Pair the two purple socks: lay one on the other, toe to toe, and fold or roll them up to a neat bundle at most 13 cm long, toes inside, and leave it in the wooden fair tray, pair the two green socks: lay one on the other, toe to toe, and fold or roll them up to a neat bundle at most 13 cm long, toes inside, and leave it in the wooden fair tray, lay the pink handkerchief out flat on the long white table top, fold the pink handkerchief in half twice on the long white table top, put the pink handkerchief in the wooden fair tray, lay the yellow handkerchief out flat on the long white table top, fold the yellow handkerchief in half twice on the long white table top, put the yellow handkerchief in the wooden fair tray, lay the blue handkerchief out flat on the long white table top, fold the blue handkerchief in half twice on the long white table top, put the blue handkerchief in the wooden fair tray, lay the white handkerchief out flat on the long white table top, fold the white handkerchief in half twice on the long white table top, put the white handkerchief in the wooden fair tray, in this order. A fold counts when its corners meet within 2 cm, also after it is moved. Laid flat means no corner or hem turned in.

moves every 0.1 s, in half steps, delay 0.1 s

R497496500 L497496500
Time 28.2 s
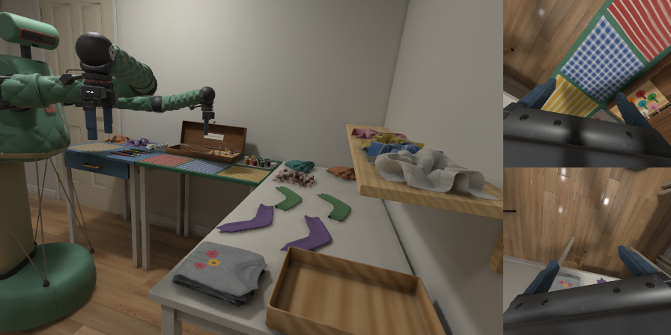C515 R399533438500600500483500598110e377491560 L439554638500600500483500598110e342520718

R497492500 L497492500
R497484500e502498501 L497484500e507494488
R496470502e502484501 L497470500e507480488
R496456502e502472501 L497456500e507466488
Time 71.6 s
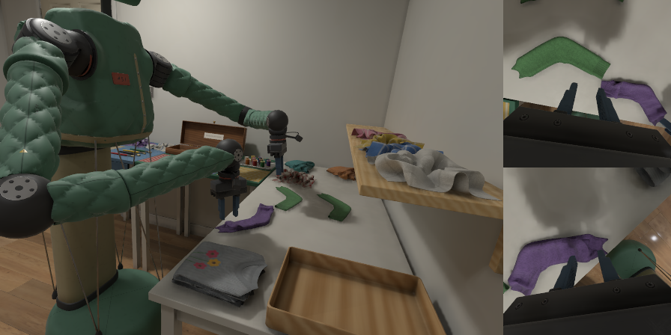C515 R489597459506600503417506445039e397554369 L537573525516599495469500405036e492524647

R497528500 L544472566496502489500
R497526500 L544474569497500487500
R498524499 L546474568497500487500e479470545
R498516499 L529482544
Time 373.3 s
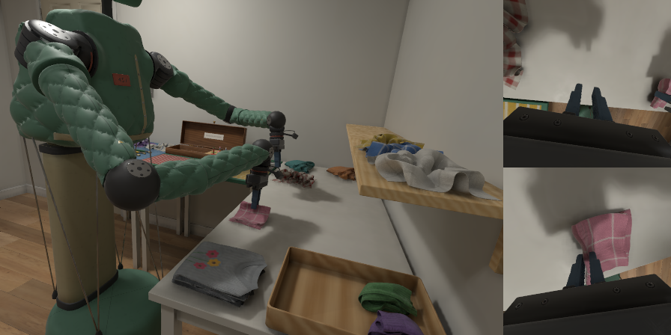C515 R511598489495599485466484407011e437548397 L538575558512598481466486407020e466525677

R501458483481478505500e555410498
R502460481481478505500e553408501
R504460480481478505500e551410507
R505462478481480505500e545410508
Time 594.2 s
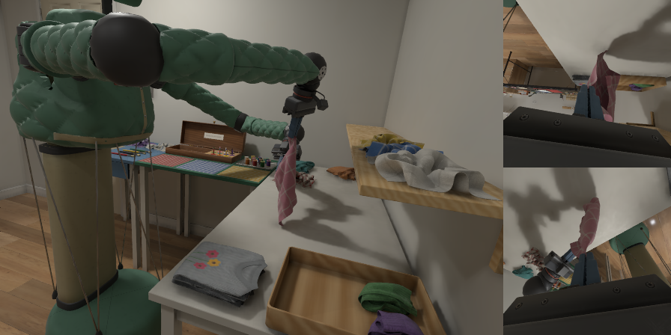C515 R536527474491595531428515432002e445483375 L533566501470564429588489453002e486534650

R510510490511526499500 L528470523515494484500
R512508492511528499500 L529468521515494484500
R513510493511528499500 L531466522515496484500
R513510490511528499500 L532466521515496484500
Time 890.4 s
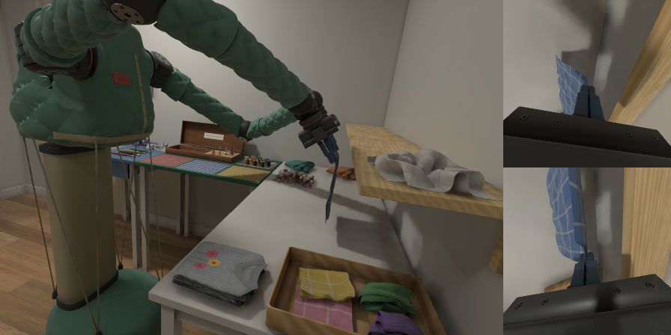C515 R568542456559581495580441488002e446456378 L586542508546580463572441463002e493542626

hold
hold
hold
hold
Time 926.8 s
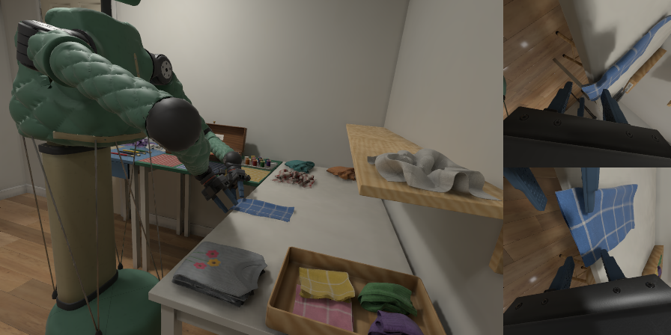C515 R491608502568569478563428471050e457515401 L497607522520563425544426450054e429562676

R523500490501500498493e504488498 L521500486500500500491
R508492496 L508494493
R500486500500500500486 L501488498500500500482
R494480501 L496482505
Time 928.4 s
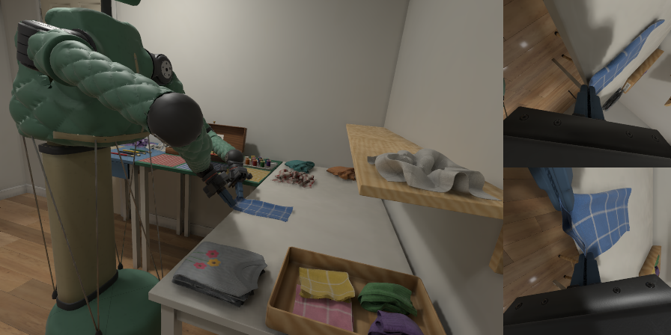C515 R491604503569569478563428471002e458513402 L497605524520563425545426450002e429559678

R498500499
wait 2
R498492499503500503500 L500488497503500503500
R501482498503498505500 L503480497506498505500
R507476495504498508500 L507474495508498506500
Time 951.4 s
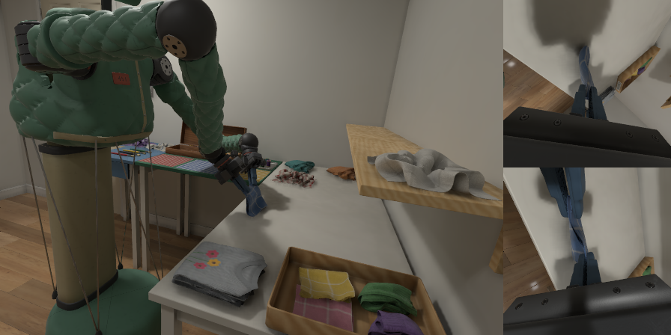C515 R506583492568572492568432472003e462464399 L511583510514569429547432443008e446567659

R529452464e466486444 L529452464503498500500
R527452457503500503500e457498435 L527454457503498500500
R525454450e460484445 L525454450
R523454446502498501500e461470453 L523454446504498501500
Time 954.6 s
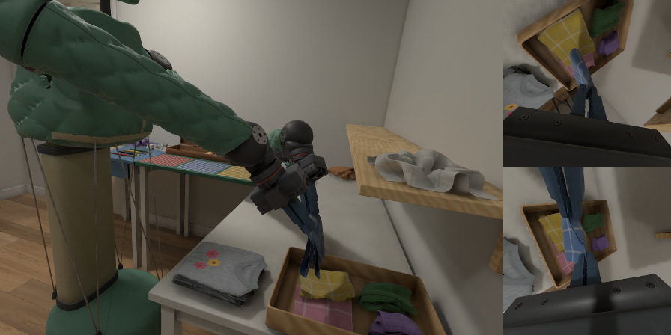C515 R536562377566575496571436470003e393465340 L541562396514573433550436441008e485558546

R512500443e510510503 L514502442
R511500448e516506505 L513500449
R505500468e518502507 L507498469
Re518502507
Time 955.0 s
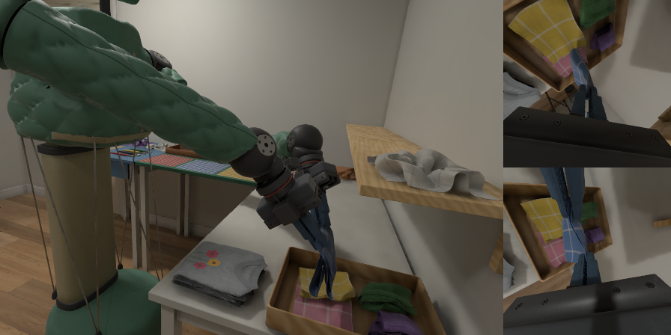C515 R539563365566575496571436470003e391467339 L544563383515573433550436441008e485552534

R499494504499502502500
R499494504
hold
hold
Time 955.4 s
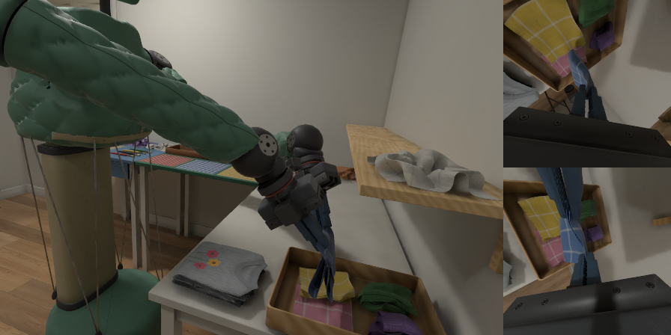C515 R539563365565575495571436470003e391466339 L544563383515573433550436442008e485552533

hold
R496498505
R498498506 L501494506
hold
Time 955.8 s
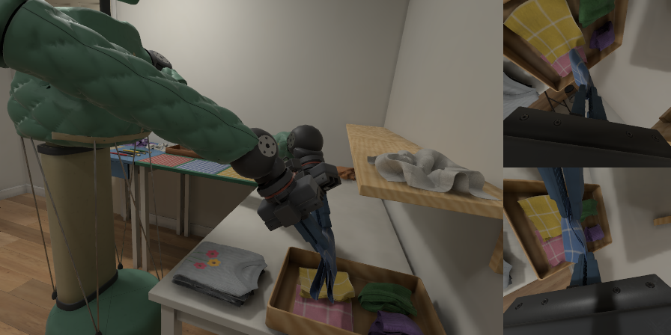C515 R539563365565575495571436470003e391466339 L544563383515573433550436442008e485552533

R498496506
hold
hold
L497496503
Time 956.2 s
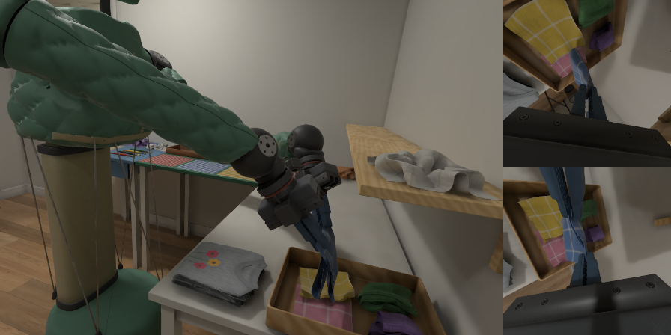C515 R539563365565575495571436470003e391466339 L545563383515573433550436442008e485552533

hold
hold
hold
hold
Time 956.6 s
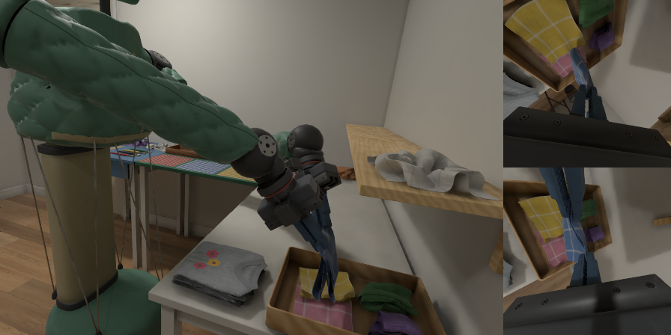C515 R539563365565575495571436470003e391466339 L544563383515573433550436442008e485552533

hold
hold
hold
R511504496498500496500 L511504496497498497500
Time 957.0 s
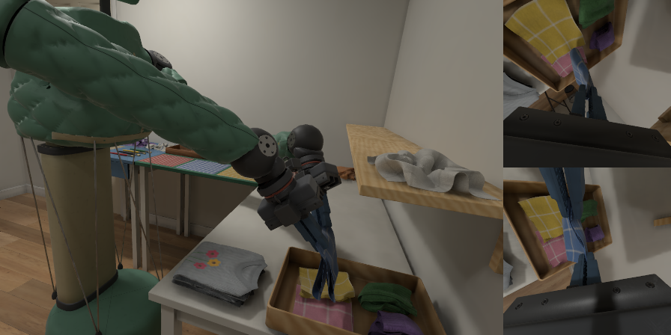C515 R539563365565575495571436470003e391466339 L544563383515573433550436442008e485552533

R525512492495498491500 L523512490493496492500
R530518488494498488500 L528518487490496490500
R532514490494500488500 L527516486490496490500
R528514491494500488500 L526514487489496491500
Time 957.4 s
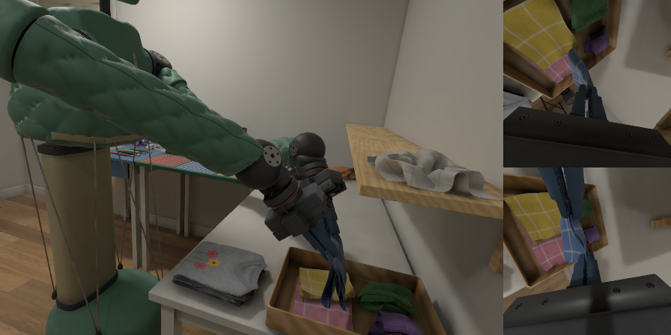C515 R545567362571571493567431473003e394472340 L550567380521568430547430446008e484553532

R528514491496500489500 L526512490491496492500
R526514490498500493500 L528512491495498493500
R529514490e548516520 L529510490
R530516491498500499500 L529512490
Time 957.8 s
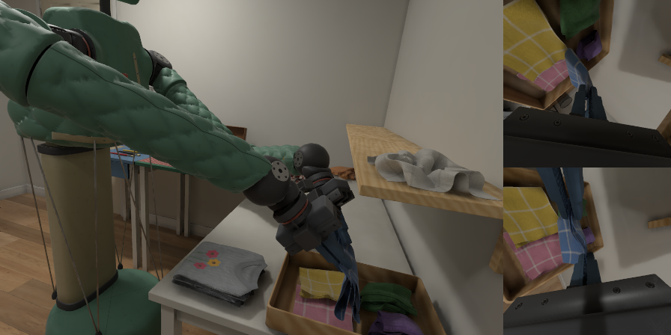C515 R551571360574567492563427474003e398477342 L556570377525564427545426450008e483552529

R529516493 L528514491
R521514494 L523510493
R513516497 L514510496
R503516500 L504512501
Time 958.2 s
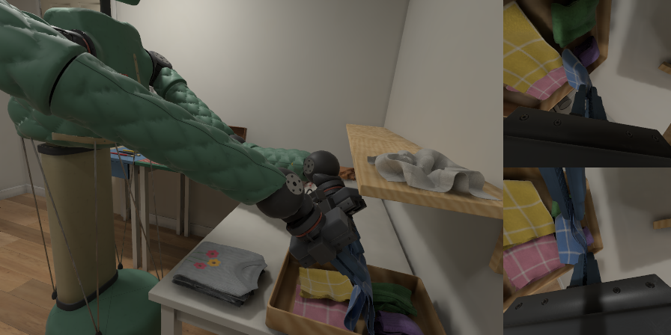C515 R556574358574567492563427474003e403478344 L561573375525564427545426450008e483549526

R496516502 L496514505
R492518504e526514513 L493514505
R489520507 L491516505
R485520509502500504500 L487516507502500504500
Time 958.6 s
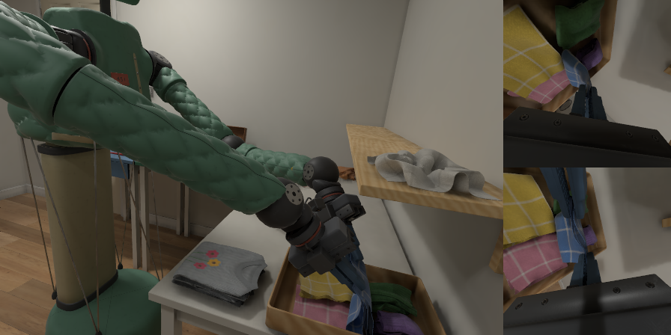C515 R556578357574566492563427474003e404481344 L561577375525564427545426450008e482550525

R480524509504500508500 L480520509507502508500
R478522511504500511500 L477518510509502508500
R474522513506500512500 L473520511509502508500
R473520511504500511500 L474520513508502509500
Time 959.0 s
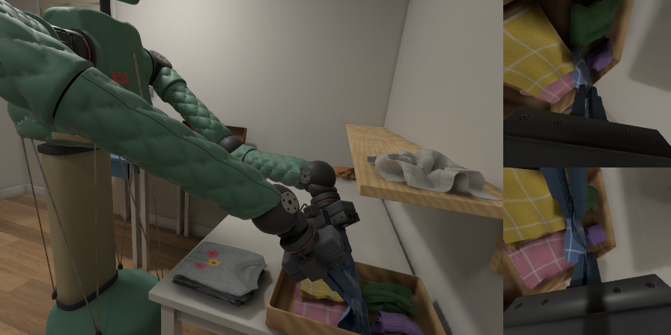C515 R553584359570571493567431472003e404480345 L557582377521569430548431446008e482551525

R473522511504500511500e524502512 L476520511508500509500
R474520513504500511500e518510509 L475518508508500506500
R474518513504500511500e517514508 L474516510508500506500
R474518513504500511500e517516508 L476516511508500506500
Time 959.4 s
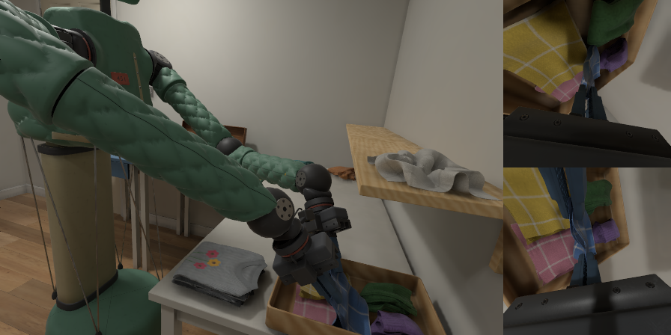C515 R547589361564577496572438470003e404480344 L551587378516574435552437442008e480553526

R474518513504500511500e512514507 L477516512509500508500
R476514511505498509500e511516506 L480514509508500506500
R477516510504498508500e511522506 L480514509507500508500
R477516510504500508500e511522506 L478514508507500508500
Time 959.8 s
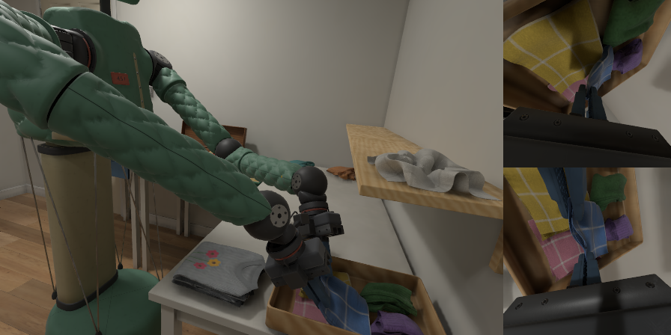C515 R543593362559581499576444469003e403481344 L548591380513578439554443438008e480553526

R478514511504500508500 L480512509508500506500
R480514509505500507500 L481512508508500506500
R481512508505498507500 L482512509508500506500
R481512508502498507500 L484510507
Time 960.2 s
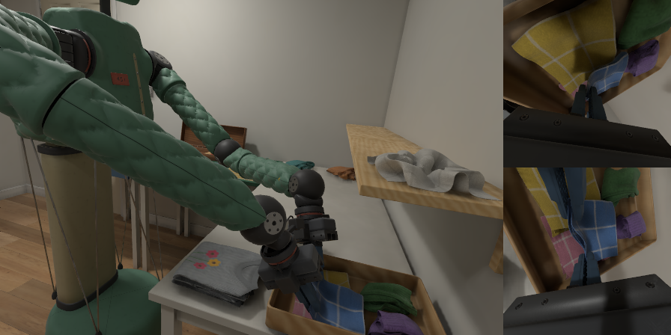C515 R539597363555584502579449467003e402482344 L544594381509582443557449435008e479554525

R484510507501500506500 L484510507503500503500
R485510509501500506500 L487510507
R487508507502500504500 L487508507
R491504505 L491504505
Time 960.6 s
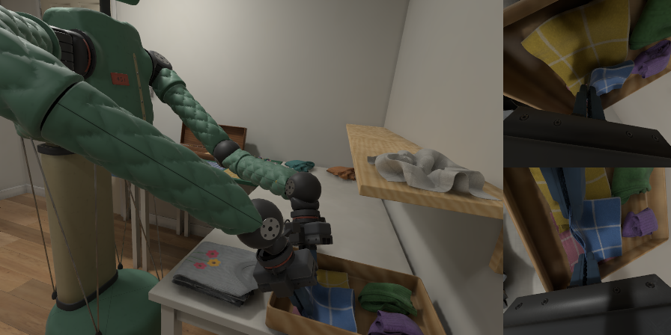C515 R536600364552586503581452467003e402483343 L541597382508583445558451434004e478555526

hold
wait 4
R498494506
hold
hold
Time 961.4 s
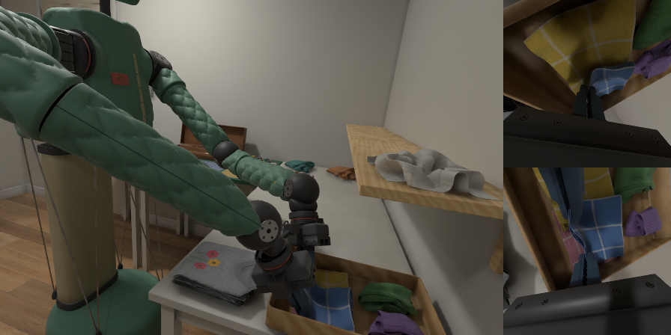C515 R536600365551586503581453467003e402483343 L540598382508583445558451434004e478556526

hold
R497496503500500500510 L497496503500500500505
R497496503500502500515 L497494503500500503514
R496494502 L499492504
L497490503
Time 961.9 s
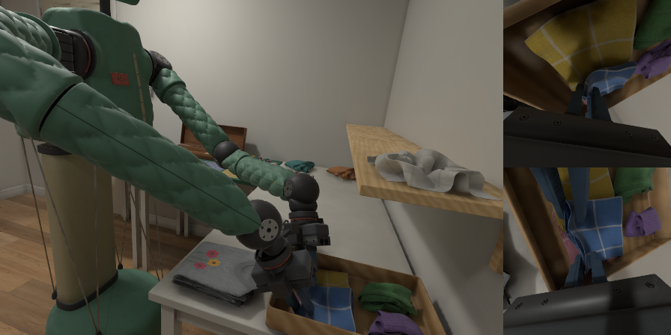C515 R536600365551586503581453466018e402483343 L540598382507583445558452434018e478556526

R493490502 L496488505
R489488504499500502504 L493486505500502500504
R485482503 L491484508
R483478505 L488482508
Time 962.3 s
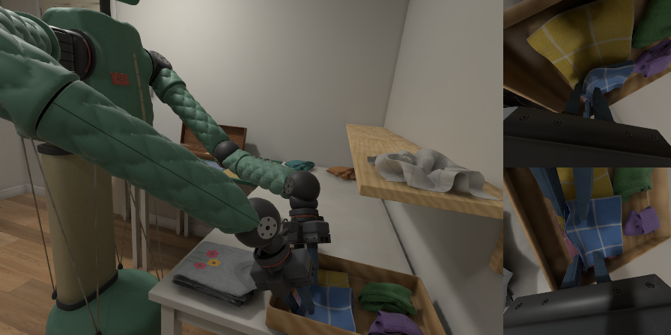C515 R534599365551586503581453466022e400482342 L540596383506583445558452434022e479556527

R486474504 L488478508
R489474504502500501507e506496502 L488474508500500500504
R490474502501502508500e519488508 L492470517503498503500
R492472504499504517506e530486514 L496464527509496505500e504484488
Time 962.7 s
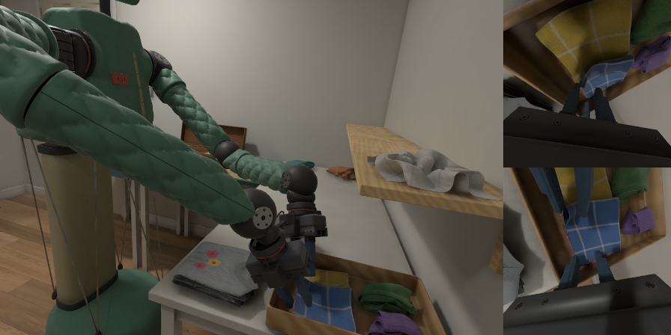C515 R532595365551586503582453466029e398480341 L538593384506584445558452434026e479557529

R495468503496504520500 L501454540512496507500e518474497
R492468504497504523505 L505450551514496508504
R493462505497504523500 L511440560512496507500
R495462506498504522500 L511438560512496507500
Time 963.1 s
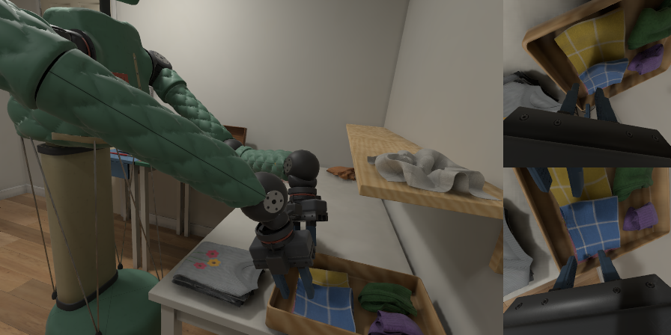C515 R531588365537593500587466464040e402473343 L538583393503588453562462432030e484554534

R495476503497502513500 L507458542
R496488502
hold
hold
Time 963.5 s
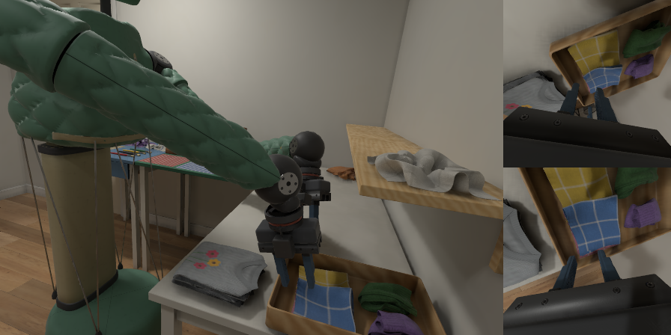C515 R530585365529596499589472463040e403471344 L539577399502590457564466431030e487552536

hold
R499496504500500500500 L499496504
L498496506
L498496506
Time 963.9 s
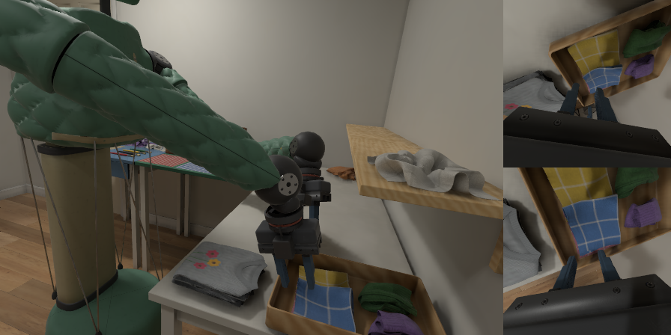C515 R530585365529596499589472463040e404471344 L540577399502590457564466431030e487552537

L499496504
hold
hold
R481464508497500495503 L483462512498498496506
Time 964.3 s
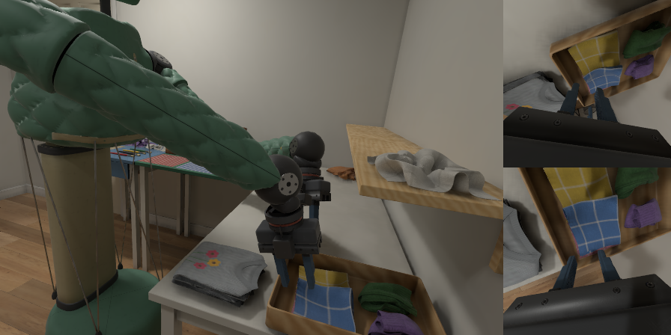C515 R530585365529596499589473463040e404471344 L540577400502590457564466431030e487552537

R463432514494500488506 L468430520495496491513
R456410516494500485500e444470478 L463410524492494488500
R461412517494500485505e454474484 L467414519492494488507
R476416511494500485500e465474490 L480420515493496489500
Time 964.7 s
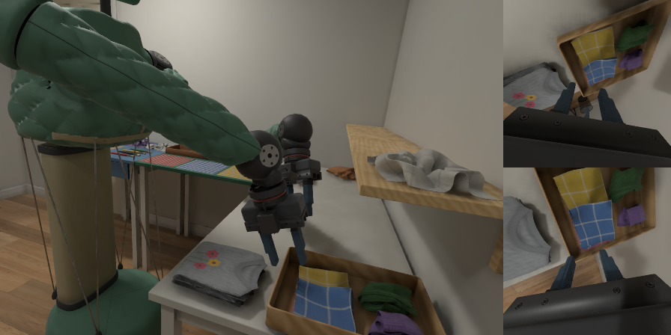C515 R523569368538592495586462464051e391464339 L533561404511588453564458436050e489553543

R488418508494500485504 L491422508493496489504
R498414506494502488500 L501422506495492491500
R502410504495502491504 L505418504495490491504
R506404502493500489500e492474501 L507414503495490491500
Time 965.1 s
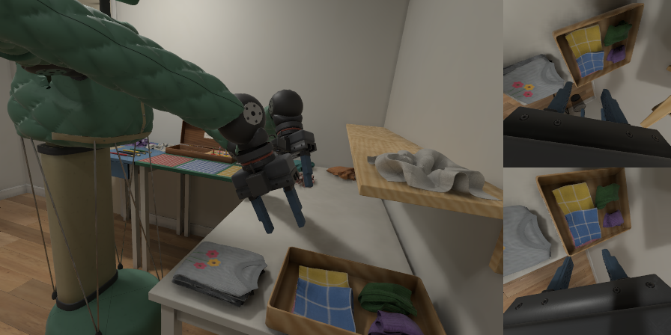C515 R522552368547588491581453466059e382459337 L533545405519585450564451441058e492549544

R506402502493500489504e493470502 L506414502496490492504
R507400503493502489500 L512414502496488492500
R507408503492502491504 L513422500493490492504
R513414503492502491500 L516426500495490491500
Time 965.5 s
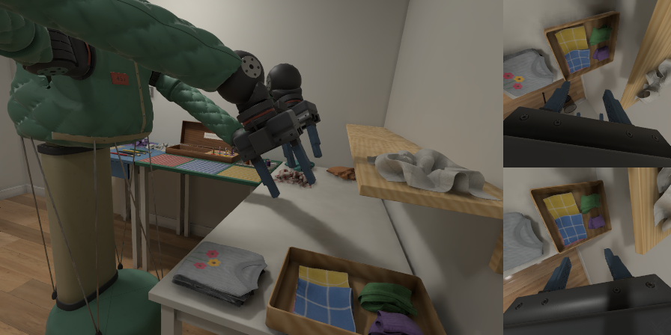C515 R523533368553584486577445468067e378453337 L535528404528581449565445448066e495542542

R517424501495502491500e511482506 L518436499496490492500
R521436499496500492500e517480508 L522444498498490493500
R527440496 L529450495499490494500
R536446493497500497500 L536456493499492494500
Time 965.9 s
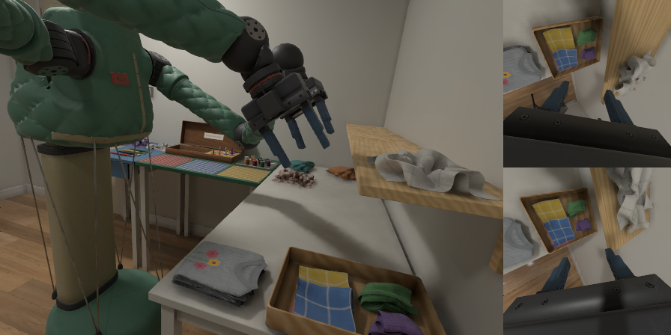C515 R528519368557580484574441469067e378448338 L540517403536579451566441453066e498535538

R547450489498500496504 L548460492498492496504
R556458488 L556466488498492496500
R554466487500500497500 L556472488501492496500
R535478492 L533482494
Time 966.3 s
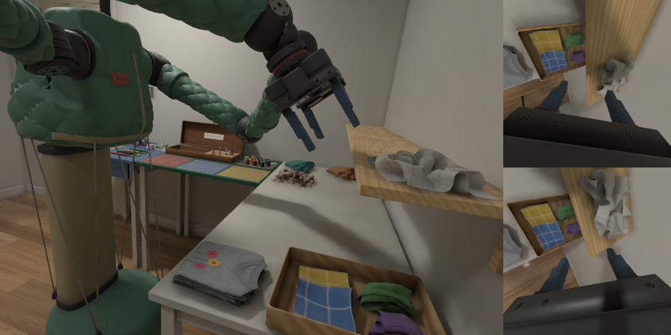C515 R539511364559579483573439469071e385446340 L551511400541578453567439457070e500527534

R511488499498500499500
hold
hold
hold
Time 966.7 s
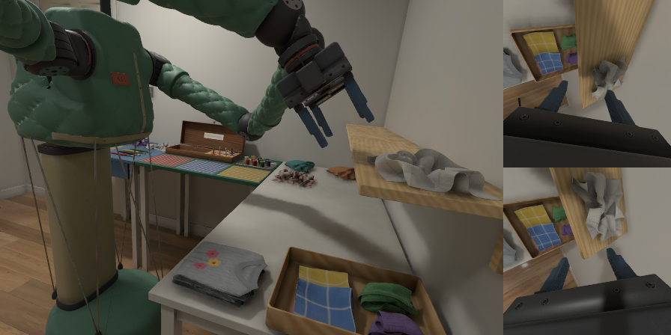C515 R541510364559579483573439470071e386445341 L553510400541578453566439457070e500526534

hold
hold
hold
hold
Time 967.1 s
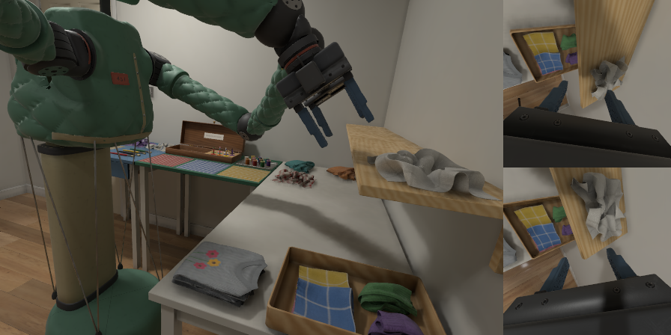C515 R541510364559579483573439470071e387445341 L553510400541578453567439457070e500526534

L496496502
hold
hold
hold
R500514503498492496509e516512503 L501516506498506496509
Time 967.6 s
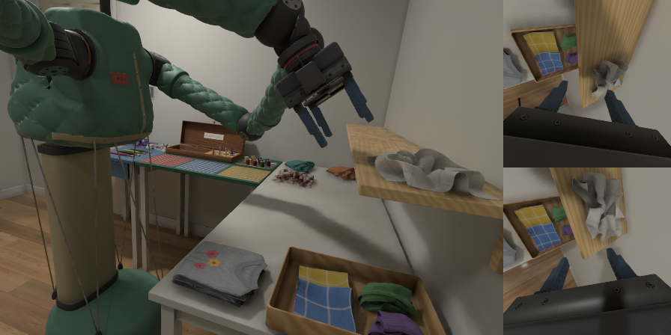C515 R541510364559579483573438470071e387445341 L553510400541578453566439457070e500526534

R502532501498484493518 L502536507499512492518
R503542500496478492500 L507546508499516489500
R506536499496478492510 L507538503498518490510
R507534498496478492500 L509538502498518490500
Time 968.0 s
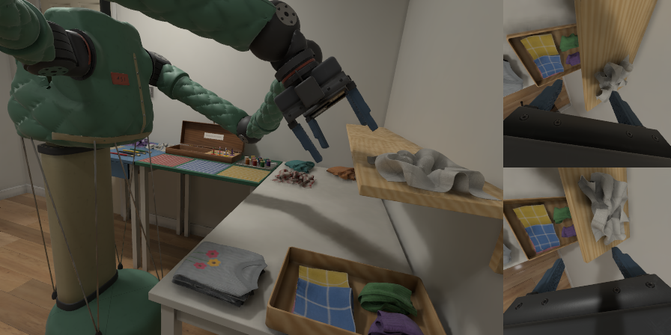C515 R542517363564576488573435479098e385450339 L554517400542575449559435452097e500532539

R508534499498480493503 L508536499498518490503
R511530496498482493500 L511530496499514492500
R515530494497484495503e529522505 L515530494499512492503
R519528492497484495500e532516508 L516528490499512492500
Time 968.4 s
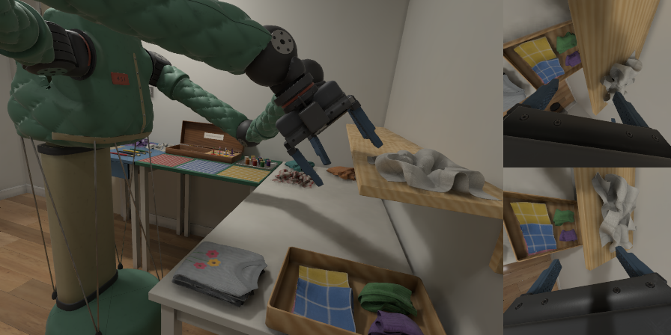C515 R544524362569573496572431490101e384454338 L556524400540572444550431447101e499535542

R521526496498486496500e537522509 L516526490499510494500
R520524498500492497500e537524509 L514522489500506497500
R518520499 L510518488
R517518501 L509516489
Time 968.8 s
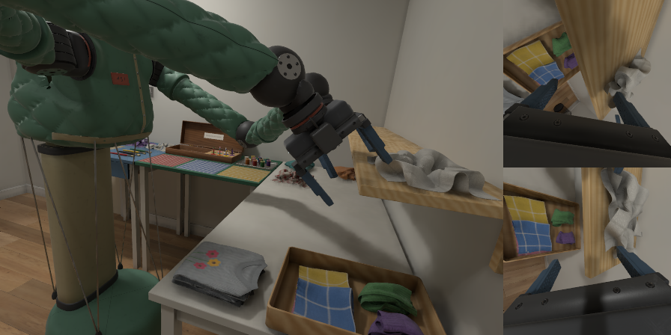C515 R549531360571571501571429497104e389457339 L560531396539571441543429444104e499536541

R517516504 L507514488
R518512507 L507512488
R517512508 L504508488
R509506508 L502504494
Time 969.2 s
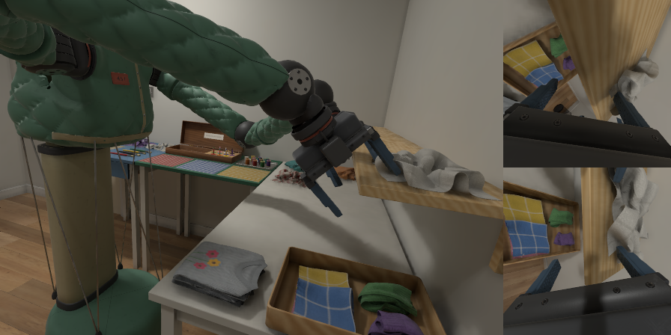C515 R553535360571571501571429497104e394459341 L562535393539571441543429444104e498536538

hold
R497494503
hold
L497496503
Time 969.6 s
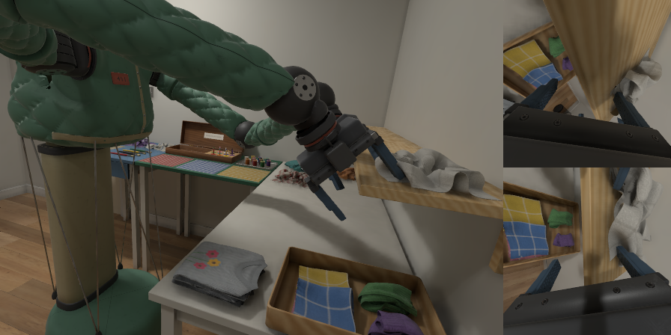C515 R554536361571571501571429497104e394459341 L562536392539571441543429444104e497535538

hold
R497498503 L499498502
R497500503
R497500503 L497500503
